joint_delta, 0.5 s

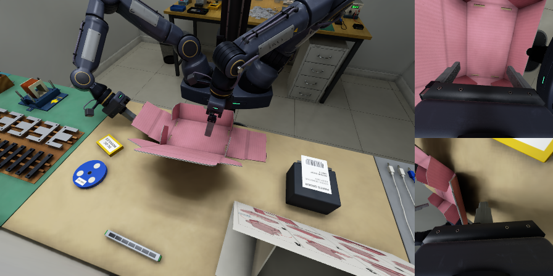R joints 59 36 32 92 3 66 -29, 421 -335 26, 4 68 -73, -4 -73 -68, 0. L joints -12 42 29 90 -31 62 -41, 450 -34 106, 0 -17 -99, -100 6 -1, 109. Torso joints 430. Base. Camera 906 7 554, -64 -8 -76, -14 99 2

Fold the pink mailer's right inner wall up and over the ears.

R500501499499499499500500 L633419529571551467385500 B500500500
